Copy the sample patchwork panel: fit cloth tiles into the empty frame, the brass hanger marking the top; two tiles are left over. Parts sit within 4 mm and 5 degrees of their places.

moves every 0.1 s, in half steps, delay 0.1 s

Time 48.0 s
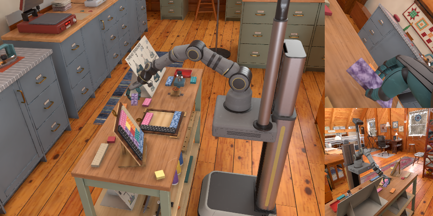C533 R444728634493600500401493488035t513513605i518560605m503560605e533645609

R519498417498454507500
R524498420497454506500
R531500422497454506500
R538500426495454507500
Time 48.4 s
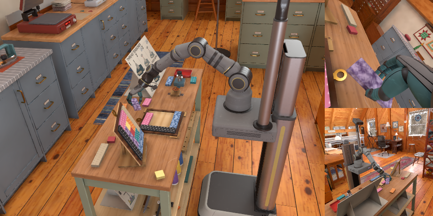C533 R447728620490599497408489462035t513513605i518560605m503560605e536642609

R544500429495454507500
R552500435494454505500t499515497m500492498
R559498440496454504500
R564498446494454503500
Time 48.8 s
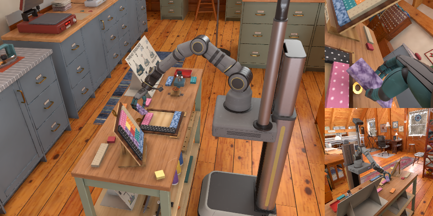C533 R455728607487599492422485439035t513512604i518560605m503559606e539639611

R568500453494454503500
R572500457493454504500
R575502460493454504500
R576504462493454504500
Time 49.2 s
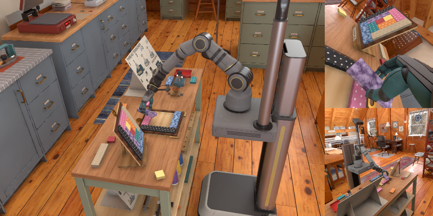C533 R466728599488598485442481421035t512512604i518559605m503559606e542636613

R574510465493454501500
R566518469493456501500
R553530475494460500500
R537536482494466500500e480526505
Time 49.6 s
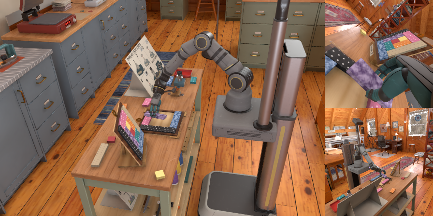C533 R478730592490597479465477409035t512512604i518559605m503559606e543635614

R522536491496474501500e477530502
R510528496497484500500e480526502
R503516500
hold
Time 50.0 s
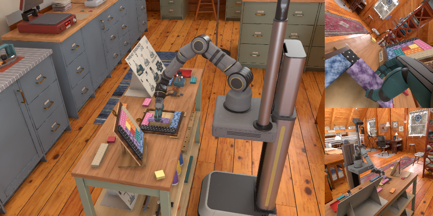C533 R482736590493597475478474406035t512512604i518559605m503559606e540640615

R500502500500498500500
hold
Rt501516498
hold
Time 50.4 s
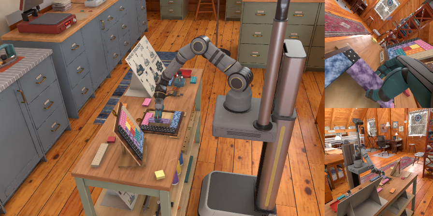C533 R482736590494597475479474406035t512512604i518559605m503559606e539640615

R501500501499500501500
R501504501498500504500
R501506501
R499510501
